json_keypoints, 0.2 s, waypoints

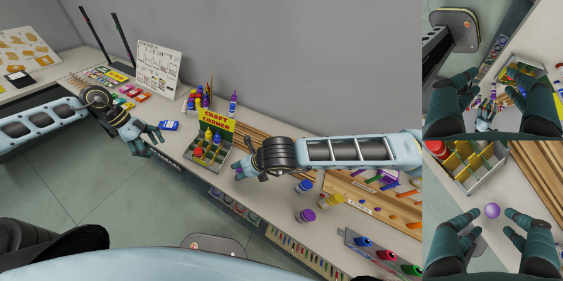R 386 -74 122, 30 17 -94, 48 -88 0, 40, tips 18 -28 131, 19 28 131, -19 27 131, -19 -28 131. L 395 263 176, -2 -45 -89, 100 1 -2, 45, tips 18 31 131, 19 -31 131, -19 -31 131, -19 31 131. Base. Camera 128 12 596, 62 9 -78, 15 -99 0
{"right": {"points": [350.2, -94.0, 234.7, 371.5, -47.9, 121.9, 400.1, -100.1, 121.7], "thumb": [18.4, -28.0, 131.1], "index": [18.6, 27.7, 130.6], "middle": [-18.6, 27.0, 130.6], "ring": [-18.6, -27.6, 130.8]}, "left": {"points": [397.1, 317.2, 282.6, 427.7, 263.1, 175.0, 362.4, 262.6, 176.4], "thumb": [18.3, 30.6, 130.8], "index": [18.6, -31.0, 131.1], "middle": [-18.6, -30.8, 131.0], "ring": [-18.6, 30.7, 131.0]}, "base": [0.0, 0.0, 0.000]}

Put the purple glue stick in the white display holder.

{"right": {"points": [350.1, -92.9, 213.4, 371.6, -47.0, 100.8, 400.0, -98.8, 100.5], "thumb": [18.4, -28.5, 131.0], "index": [18.6, 27.4, 130.5], "middle": [-18.6, 26.8, 130.6], "ring": [-18.6, -27.8, 130.7]}, "left": {"points": [397.1, 317.1, 282.7, 427.5, 263.0, 175.0, 362.6, 262.5, 176.4], "thumb": [18.3, 30.8, 130.5], "index": [18.6, -30.7, 131.1], "middle": [-18.6, -30.2, 131.2], "ring": [-18.6, 30.2, 131.2]}, "base": [0.1, 0.2, 0.000]}
